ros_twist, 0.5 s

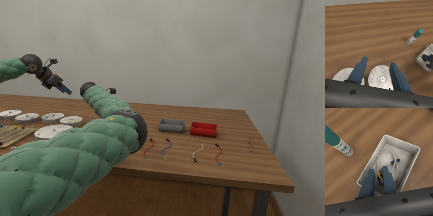R 856 479 35, 61 4 -79, 6 -100 0, 17. L 717 700 163, 71 6 -70, 9 -100 0, 48. Camera 235 -443 432, 69 66 -29, 70 -72 3

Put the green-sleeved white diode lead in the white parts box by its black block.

right_twist: {linear: {x: 0.001, y: 0.000, z: 0.017}, angular: {x: 0.00, y: 0.00, z: 0.02}}
right_gripper: {position: 0.017}
left_twist: {linear: {x: 0.000, y: 0.000, z: 0.000}, angular: {x: 0.00, y: 0.00, z: 0.00}}
left_gripper: {position: 0.048}
